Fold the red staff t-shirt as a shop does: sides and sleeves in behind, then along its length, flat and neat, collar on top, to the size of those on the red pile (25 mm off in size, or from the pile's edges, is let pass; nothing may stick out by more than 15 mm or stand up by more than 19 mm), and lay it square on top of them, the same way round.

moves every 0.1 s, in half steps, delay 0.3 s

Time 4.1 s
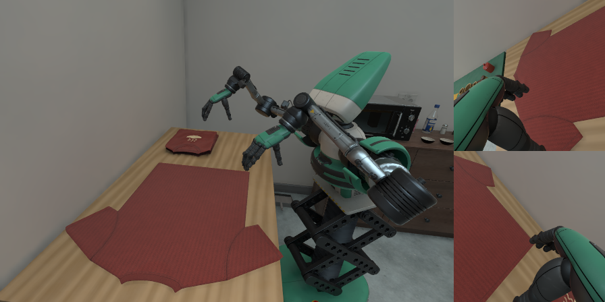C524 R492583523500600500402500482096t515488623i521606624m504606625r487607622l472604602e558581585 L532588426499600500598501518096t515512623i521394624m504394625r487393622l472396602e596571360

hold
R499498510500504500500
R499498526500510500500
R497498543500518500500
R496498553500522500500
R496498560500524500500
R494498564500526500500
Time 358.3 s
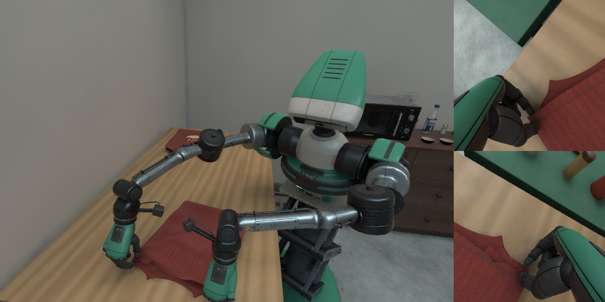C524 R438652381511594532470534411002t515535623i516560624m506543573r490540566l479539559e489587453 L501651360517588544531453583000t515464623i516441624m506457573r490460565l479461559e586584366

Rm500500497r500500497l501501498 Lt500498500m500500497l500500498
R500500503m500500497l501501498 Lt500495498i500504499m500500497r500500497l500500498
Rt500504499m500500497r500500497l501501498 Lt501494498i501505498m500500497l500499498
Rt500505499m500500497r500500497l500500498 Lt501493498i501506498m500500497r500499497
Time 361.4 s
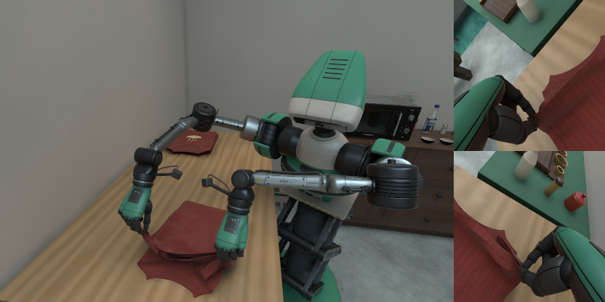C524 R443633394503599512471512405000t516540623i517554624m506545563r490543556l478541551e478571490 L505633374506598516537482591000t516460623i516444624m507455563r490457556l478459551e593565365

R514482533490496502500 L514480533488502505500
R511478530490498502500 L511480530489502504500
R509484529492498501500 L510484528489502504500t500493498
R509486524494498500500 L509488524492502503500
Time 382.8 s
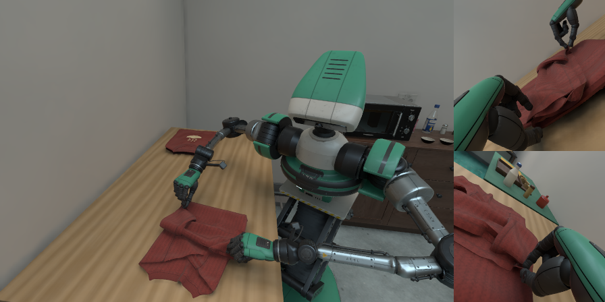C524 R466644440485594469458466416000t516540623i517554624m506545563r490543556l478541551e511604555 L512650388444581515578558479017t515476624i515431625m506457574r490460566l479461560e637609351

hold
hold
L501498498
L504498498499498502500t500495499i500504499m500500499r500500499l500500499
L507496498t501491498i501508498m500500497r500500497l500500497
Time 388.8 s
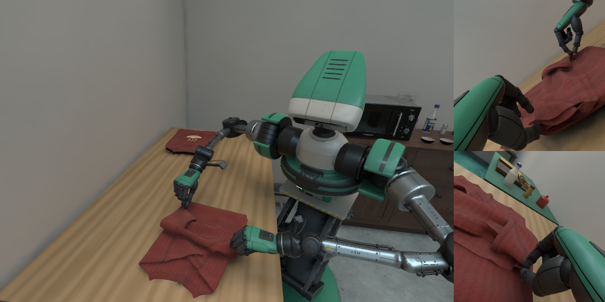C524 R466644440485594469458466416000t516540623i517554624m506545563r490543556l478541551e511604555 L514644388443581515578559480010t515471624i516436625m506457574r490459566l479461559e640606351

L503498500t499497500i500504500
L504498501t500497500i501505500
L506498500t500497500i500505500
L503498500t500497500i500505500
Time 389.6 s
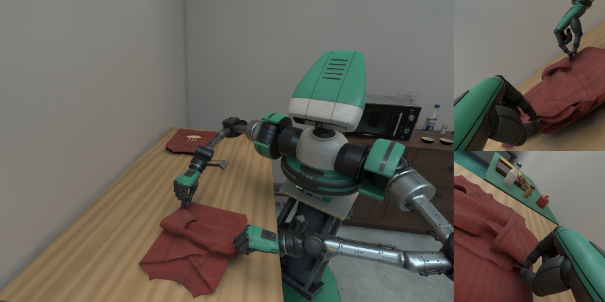C524 R466644440485594469458466416000t516540623i517554624m506545563r490543556l478541551e511604555 L516643388443581515578559480000t515464624i516446626m506457574r490459566l479461559e641605351

Lt500494500
Lt500492499
Lt500491499
Lt501493497i501506498m500500499
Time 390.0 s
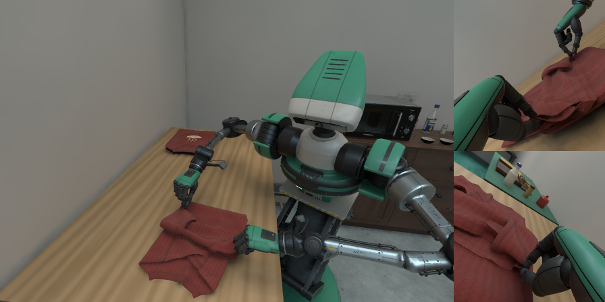C524 R466644440485594469458466416000t516540623i517554624m506545563r490543556l478541551e511604555 L516643388443581515578559480000t515463625i517448626m506457575r490459566l479461559e641605351

Lt501489496i502511496m500500497r500500498l500500498
Lt502486494i503516494r500500497
Li502514495m500500497l501500497
Lm500500497r500500497
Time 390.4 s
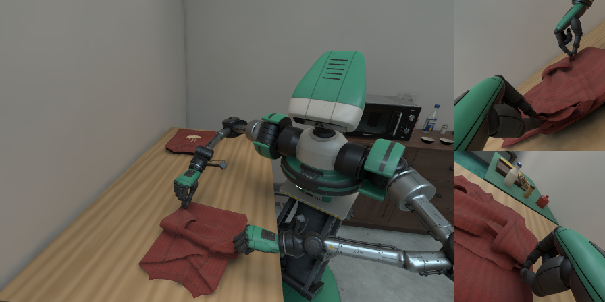C524 R466644440485594469458466416000t516540623i517554624m506545563r490543556l478541551e511604555 L516643388443581515578559480000t514460625i517447626m506457574r490459566l479461559e641605351

Lm500500497r500500497l501499498
Lm500500497l500500498
Lm500500497r500500497l500500498
Lm500500497l500500498
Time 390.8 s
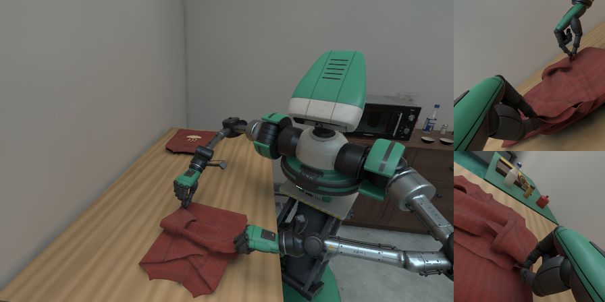C524 R466644440485594469458466416000t516540623i517554624m506545563r490543556l478541551e511604555 L516643388443581515578559480000t515461625i517450625m506456570r490459562l479461556e641605351

L500498500m500500497r500499497l500499498
L497492503498500496500m500500497l500499498
L495486506498502493500r500499498l500499498
L493480508498502490500m500499498
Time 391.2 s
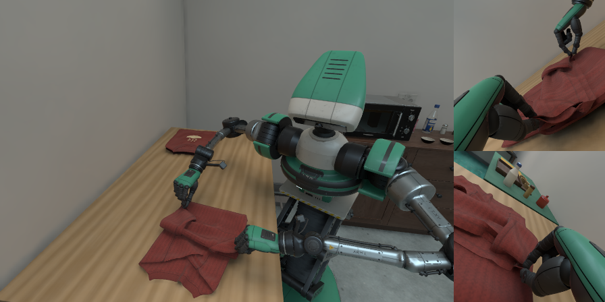C524 R466644440485594469458466416000t516540623i517554624m506545563r490543556l478541551e511604555 L516643388443581515578559480000t515461625i517450625m506456566r490460559l479460553e641605351

L492480509496502489500r499499499l500499499
L492478512496504486500e470444492
L492480512495504485500m500499499r499499499e467438495
L489480512495504485500r500499499e464438498
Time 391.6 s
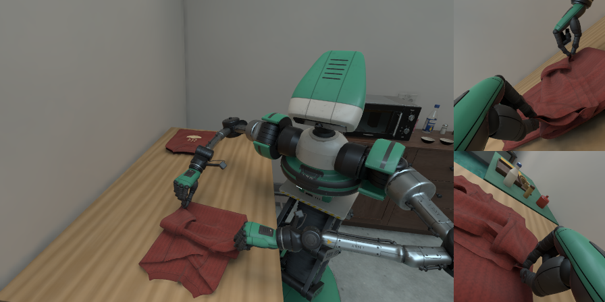C524 R466644440485594469458466416000t516540623i517554624m506545563r490543556l478541551e511604555 L515640389447584514581555478000t515461625i517450625m506456564r490459557l478459551e638601350

L488482516493504483500e462442501
L487484518495504482500e459444504
L486484519495504482500e459446507
L486484522495506482500e455448512
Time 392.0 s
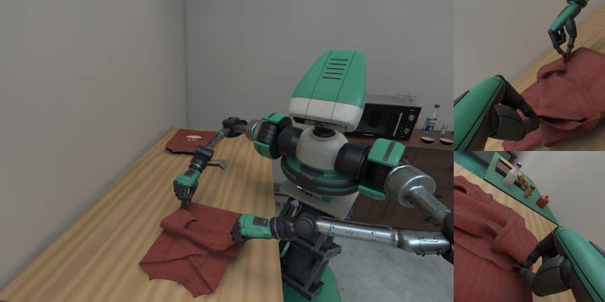C524 R466644440485594469458466416000t516540623i517554624m506545563r490543556l478541551e511604555 L513637392457589513585545474000t515461625i517449625m506455562r490458556l478458551e632589349

L485488524493506481500e454456513
L482488524492506482500e453466515
L482492527492506482500e451474516
L482494527495504482500e453476517
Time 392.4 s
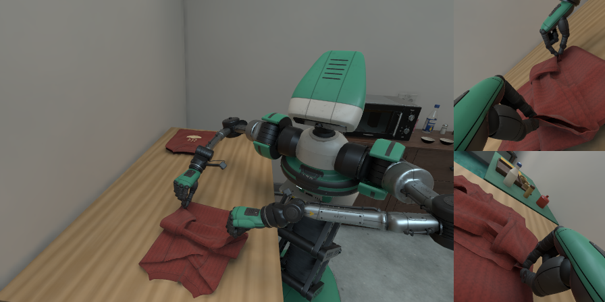C524 R466644440485594469458466416000t516540623i517554624m506545563r490543556l478541551e511604555 L510634396469594510589533470000t514461625i517449625m506455562r490457556l478458551e623579350

L482496527495502482500
L482502527493502481500
L479502527492502482500
L479506527492500482500
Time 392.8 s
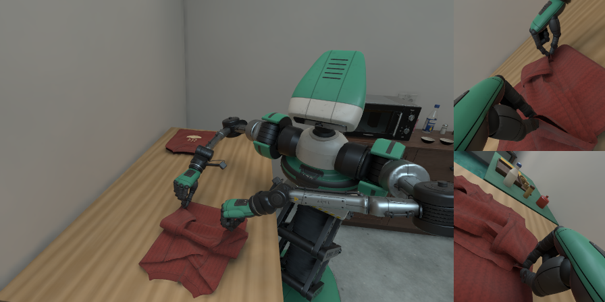C524 R466644440485594469458466416000t516540623i517554624m506545563r490543556l478541551e511604555 L507633401482598507592520466000t514461625i517449625m506455562r490457556l478458551e614572353

L480508525493498483500
L479510524493498483500
L480512523493500483500
L480514523493500483500
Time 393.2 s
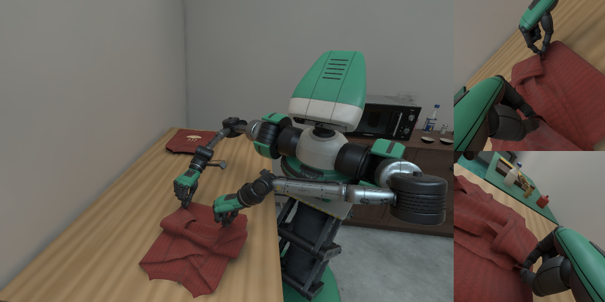C524 R466644440485594469458466416000t516540623i517554624m506545563r490543556l478541551e511604555 L503634406495600502593505464000t514461625i517449625m506455562r490457556l478458551e603570358

L482516521493500486500
L481520518495500488500
L483522517496500489500e465502528
L485522514495500490500e469502526
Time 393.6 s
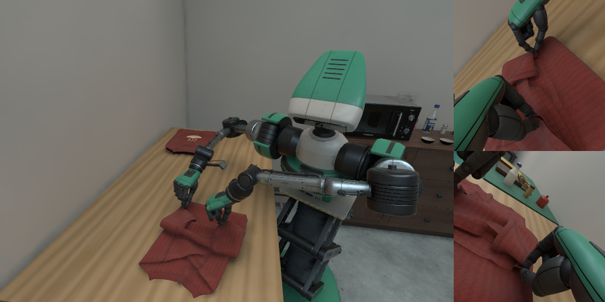C524 R466644440485594469458466416000t516540623i517554624m506545563r490543556l478541551e511604555 L499637410507600497593493465000t514461625i517449625m506455562r490457556l478458551e593570364

L488518511495500493500
L492512506497500495500
hold
L500500500500500500500
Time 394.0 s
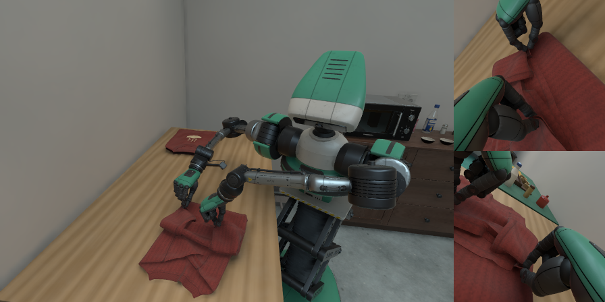C524 R466644440485594469458466416000t516540623i517554624m506545563r490543556l478541551e511604555 L496641413514599494592484465000t514461625i517449625m506455562r490457556l478458551e585570369

hold
hold
hold
L499500502t502486496i502512496m500500501
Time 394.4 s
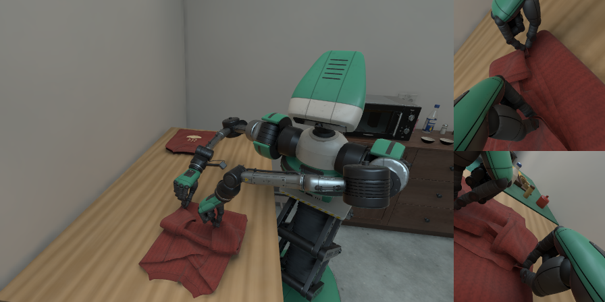C524 R466644440485594469458466416000t516540623i517554624m506545563r490543556l478541551e511604555 L495642414516599494592483465000t514461625i517449625m506455562r490457556l478458551e583571371

L496500502t501490497i501507497m500501504r500501502l500501501
L496498502t501501499i500496500m500502508r500502506l501502506
L496498502t501499499i500498500m500500508r500502509l501502505
L497500503t501504499i498489501m500500506
L497500503t501497500i499495500m500500505l500500502
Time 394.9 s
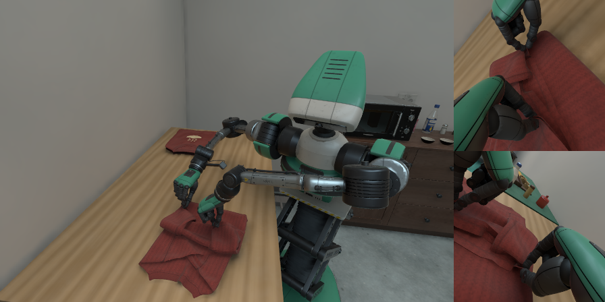C524 R466644440485594469458466416000t516540623i517554624m506545563r490543556l478541551e511604555 L495642414516599494592483465000t514461625i517449625m506455565r490458557l478459551e583572371

L496498502t501503499i498486499r500500502
L494496500t501499500i500497499l500500502
L497480500502498504500t500506500i499492499l500500502
L500466500505494510500t500502500i500500499
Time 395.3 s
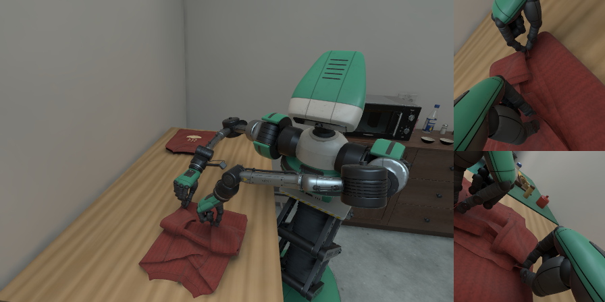C524 R466644440485594469458466416000t516540623i517554624m506545563r490543556l478541551e511604555 L494642414516599494592483465000t515463625i516446626m506456573r490460565l479460557e582572372

L503464500505492515500t500507500i499495500
L506476500505490515500t500509500i500492500
L510486498505488515500l501501501
L514492499505486515500i500494500e527474487
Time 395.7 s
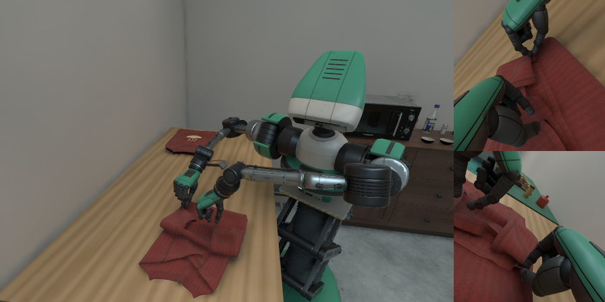C524 R466644440485594469458466416000t516540623i517554624m506545563r490543556l478541551e511604555 L493638415512599496594488467004t515467624i516440625m506456574r490460566l478460559e584571371

L523494501505482515500
L531496501504480517500
L538498502504478517500
L543498503501478517500
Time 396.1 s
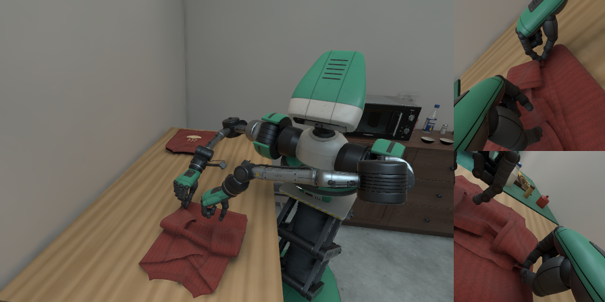C524 R466644440485594469458466416000t516540623i517554624m506545563r490543556l478541551e511604555 L495635415501600500597499475016t515475624i516431625m506456574r490460566l479461560e589566368

L543498503501476517500
L543498503500474516500
L540500503500472516500
L537500500498474517500
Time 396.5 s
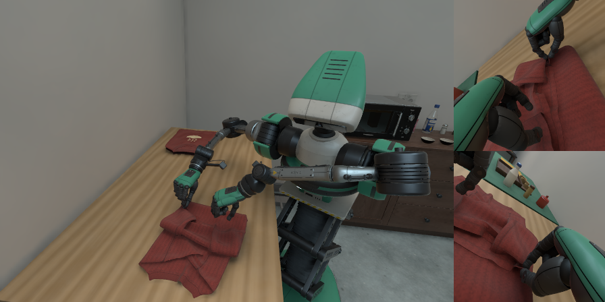C524 R466644440485594469458466416000t516540623i517554624m506545563r490543556l478541551e511604555 L503634415488599501599512490017t515475624i515431625m506456574r490460566l479461560e596560366

L534504501498474517500
L531506501497474516500
L530510502494476516500
L528514501494478516500
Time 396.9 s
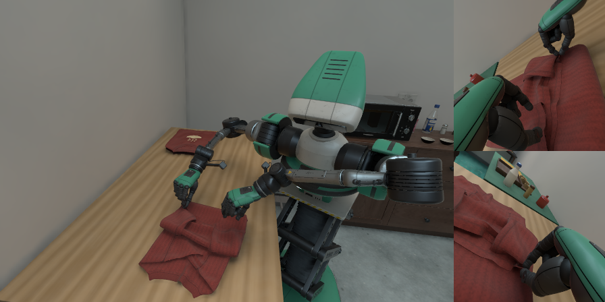C524 R466644440485594469458466416000t516540623i517554624m506545563r490543556l478541551e511604555 L510634416477597498597523508017t515475624i515431625m506456574r490460566l479461560e601561362

L528518501494478516500
L527518500495478514500
L524518500494480513500
L521520500494482513500
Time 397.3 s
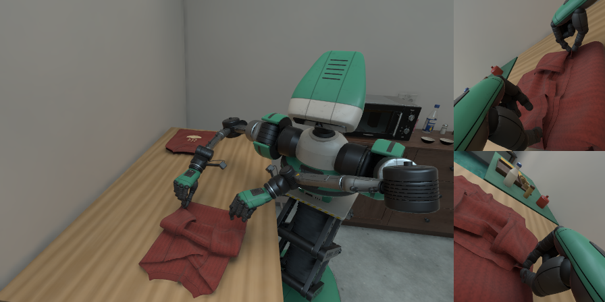C524 R466644440485594469458466416000t516540623i517554624m506545563r490543556l478541551e511604555 L516636416467594491591535523017t515475624i515431625m506456574r490460566l479461560e600566361

L521520500495484512500
L518518500496484510500e474534509
L516516500496486510500e478540507
L514514499496488507500e482540505
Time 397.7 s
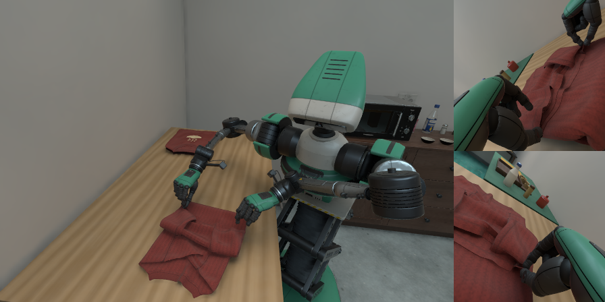C524 R466644440485594469458466416000t516540623i517554624m506545563r490543556l478541551e511604555 L521640415459590482583544534017t515475624i515431625m506456574r490460566l479461560e595571362

L508508499498492506500e489524504
hold
hold
hold
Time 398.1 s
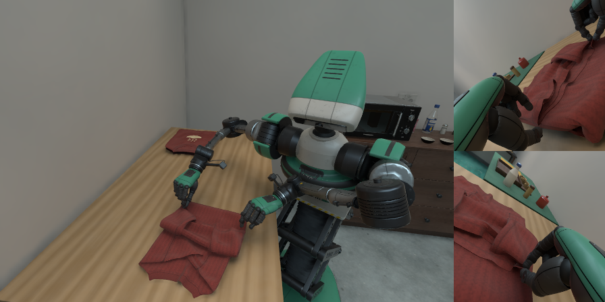C524 R466644440485594469458466416000t516540623i517554624m506545563r490543556l478541551e511604555 L524643415456587477577550541017t515475624i515431625m506456574r490460566l479461560e590578363

L500504500
L498508499t500501500
L498512496500500497500
L497512495i499499500
L497512495
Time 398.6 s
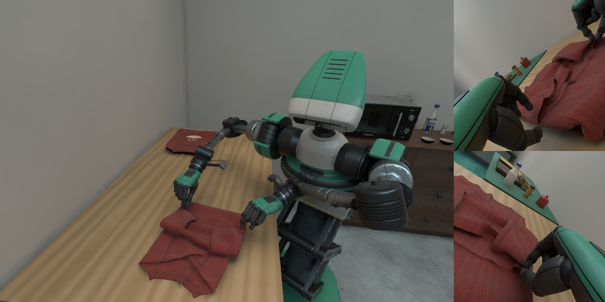C524 R466644440485594469458466416000t516540623i517554624m506545563r490543556l478541551e511604555 L524644415455586476576551541017t515475624i515431625m506456574r490460566l479461560e590579364

L494512495t500501500e506518490
L494510495i500499500e511526488
L494508492e511528491
L492506491499502504500e509520492
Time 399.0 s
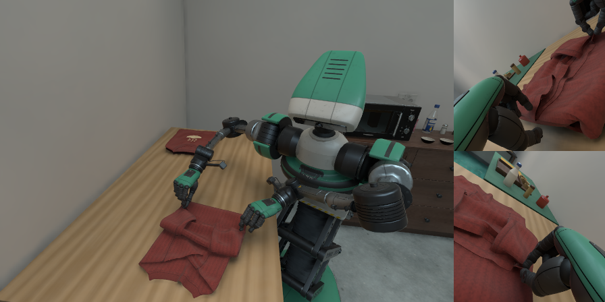C524 R466644440485594469458466416000t516540623i517554624m506545563r490543556l478541551e511604555 L523646414457587476576550541018t515476624i515430625m506456574r490460566l479461560e590580363

L489506491498502506500e508524494
L488504489496500507500e505524497
L488502489t500499500e507520495
L488500489497500503500t501495499i501504499m500500499r500500499l500500499
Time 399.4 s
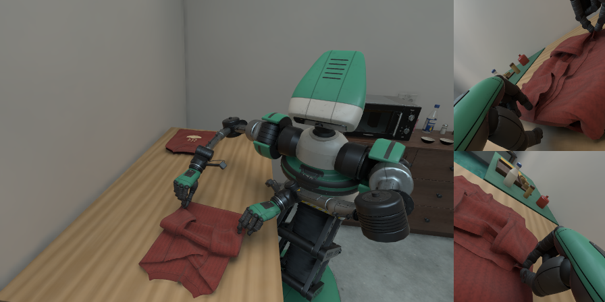C524 R466644440485594469458466416000t516540623i517554624m506545563r490543556l478541551e511604555 L522648413456586476576550541019t515477624i515430625m506456574r490460566l479461560e591585362

L489496491t500498500i500502500m500501500r500500501l500499500
L492492493500500500500t500497500i500503500r500500499
L496494499503500497500t500494499i500506499m500500498r500500498l500500498
L497494500504500495500t501489498i501510498m500500497r500500497l500500497
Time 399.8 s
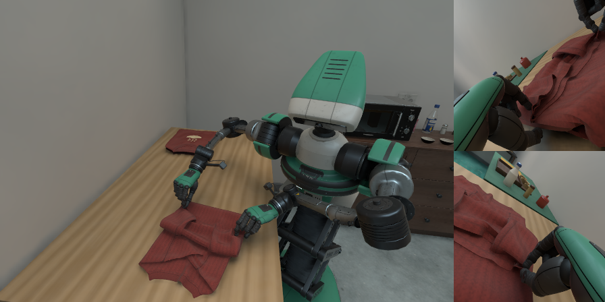C524 R466644440485594469458466416000t516540623i517554624m506545563r490543556l478541551e511604555 L519649410453584474574554540018t515476624i515430625m506456574r490460566l479461560e593589361

L500494500504500495500t501489498i501510498m500500497r500500497
L500494500503500497500t501494499i501506499m500500497r500500497l501499497
L500496500501500496500t500499500i500501500m500500497r500500497
Lt499501501i499499501m500500497r500500497l501499498
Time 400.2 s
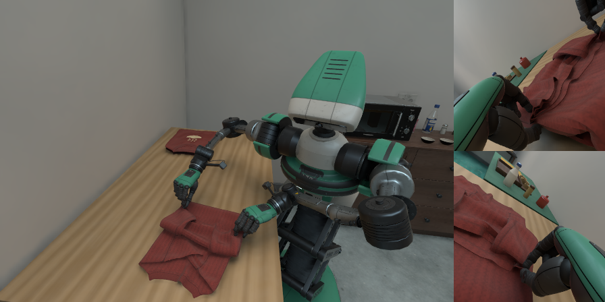C524 R466644440485594469458466416000t516540623i517554624m506545563r490543556l478541551e511604555 L518648410454585475575552540007t515469623i516437624m506457572r490460564l479461558e594588360

Lt499502501i499498501m500500497r500499498l500500498
Lm500499498l500500499
Lm500499500r500499501l500500501
Lm500500502
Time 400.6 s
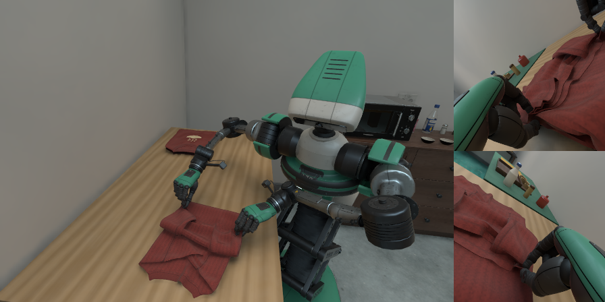C524 R466644440485594469458466416000t516540623i517554624m506545563r490543556l478541551e511604555 L518647410456587476577550541001t516465623i516441624m506457569r490460561l479460555e594588360

Lt500501500i500499500m500500502r500500502
L503502503503500497500t500502501i500498501m500500502r500500502l500500502
L505504504505500494500t500504501i500497501m500500502r500501503
L506506505505500491500t500505501i499496501m500500502r500501504
L505504504506500490500m500500502l500500502
L503502503506500487500t500502500m500500502
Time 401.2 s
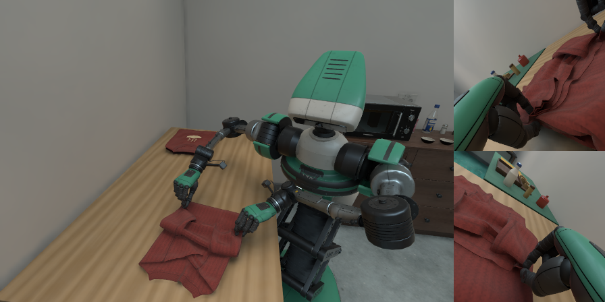C524 R466644440485594469458466416000t516540623i517554624m506545563r490543556l478541551e511604555 L518647410457587477577549541005t515467624i516439625m507456569r490459562l479460555e594588360

L500502500508500485500m500500502
L498500499509500484500m500500502l500501501e505488497
L498498499510500482500m500500502
L498496499510500482500
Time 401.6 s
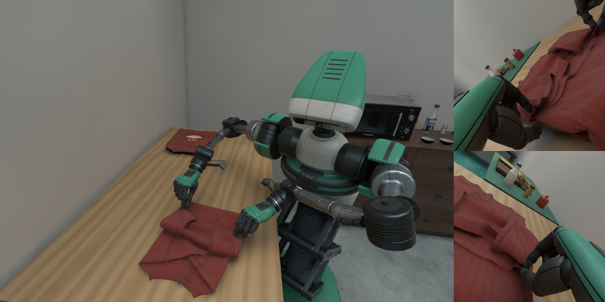C524 R466644440485594469458466416000t516540623i517554624m506545563r490543556l478541551e511604555 L519648411464591480580541543011t515471625i515435626m507456571r491460565l478460558e595588359

L499496502511500481500l501501501
L497494500511500481500
L497494500509500481500
L498494499509500481500e500488500
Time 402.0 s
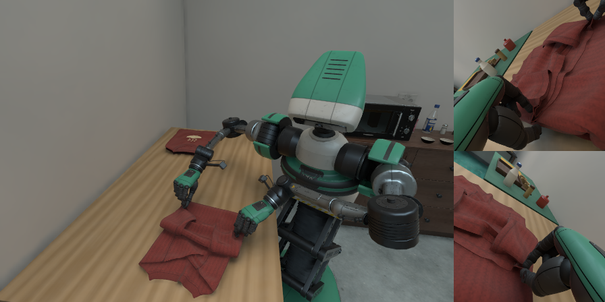C524 R466644440485594469458466416000t516540623i517554624m506545563r490543556l478541551e511604555 L519649411475596487584529546011t515471625i515434626m507457574r490460566l478461559e596586358

L498496499509500484500
L498496499506500490500
hold
hold
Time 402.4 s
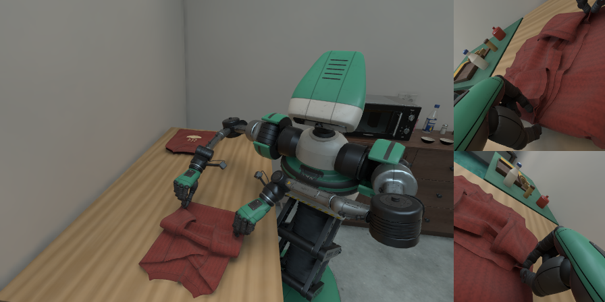C524 R466644440485594469458466416000t516540623i517554624m506545563r490543556l478541551e511604555 L519648411488599493587514547011t515471625i515434626m507457574r490460566l479461560e597585358

L502500501496500507500t500498500i500503500
L500500503494500510500t500496499i500505499
L500498503495500509500t500492498i501509498m500500499r500499499l500499498
L499496502t501488497i502512497m500500497r500500497l500500497
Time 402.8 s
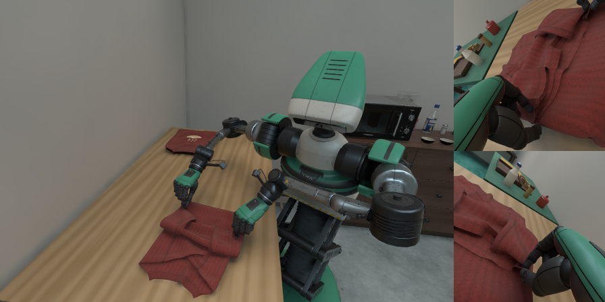C524 R466644440485594469458466416000t516540623i517554624m506545563r490543556l478541551e511604555 L519647411493600496588508547011t515471625i515434626m507457574r490460566l479461560e597584358

L499496502i502510497
L497496503t501493498m500500497r500500497l501500497
Lt501495499i501505499m500500497r500500497
Lt500495499m500500497l501499498
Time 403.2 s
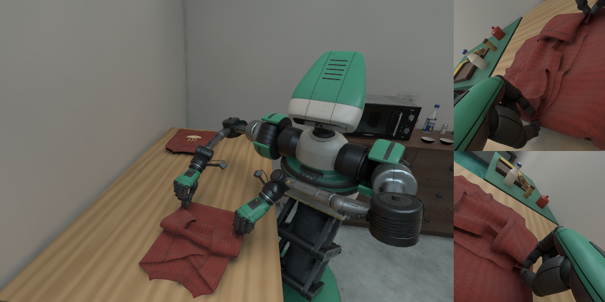C524 R466644440485594469458466416000t516540623i517554624m506545563r490543556l478541551e511604555 L519647411487599493587515547000t515464623i516443624m507456573r491460565l479461558e596584358

Li500505498m500500497r499500497l500500498
Lt500494498i500506498m500500497l500500498
Lt500493498i501507498m500500497r500500497l500500498
Lm500500497r500499498l500499498
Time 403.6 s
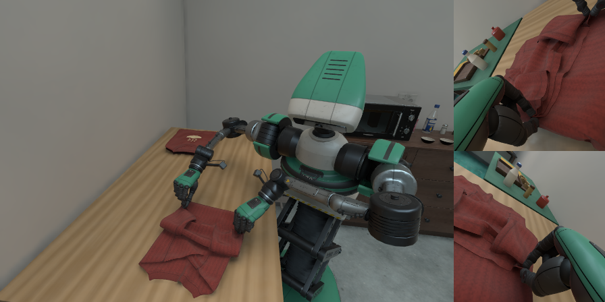C524 R466644440485594469458466416000t516540623i517554624m506545563r490543556l478541551e511604555 L518647411487599493587515547000t516461623i517446624m507456568r491460561l480460555e596584359

Lm500500497r500499498
Lt501493498i501507497m500499498l500499499
Lt501492498i501508497m500499498r500499499l500499499
hold
Lr500499499l500499499
Lr499499499
hold
Lr499498499
hold
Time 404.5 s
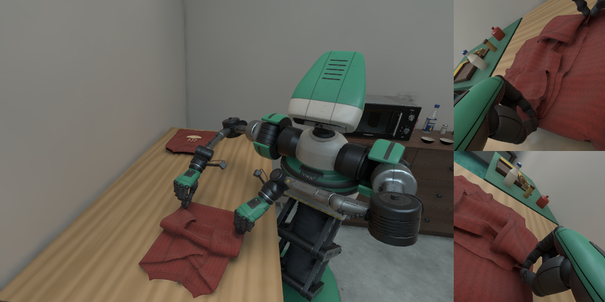C524 R466644440485594469458466416000t516540623i517554624m506545563r490543556l478541551e511604555 L518647411487599493587515547000t515460623i516446625m507455563r490458556l478458551e596584359

hold
hold
Lt501492497
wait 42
R498494496 L500494497500498500500
R497488492503498500500 L498488493500496500500
R494484489504496498500 L497486492500492500500
R492484488504496498500 L497484492500492500500
R492484485504498498500 L497484492500492500500
R492482485504498498500 L496482489500490500500e497486503
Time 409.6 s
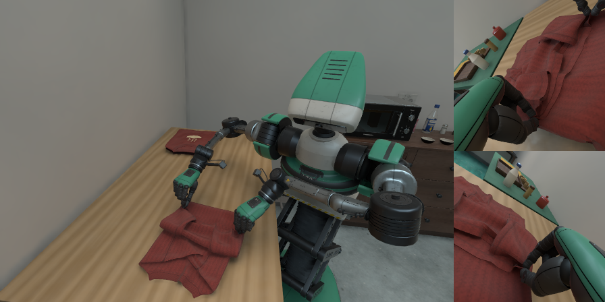C524 R466643439485594470459466415000t516540623i517554624m506545563r490543556l478541551e510604555 L518646411487599493586514548000t515460623i516446624m507455563r489457556l478458551e596584359

R490482484504496498500 L495484488500490500500
R490484481504496498500 L495484488500488500500
R489486479505496497500 L493484486498488499500
R489486479505496497500 L493484483500490497500
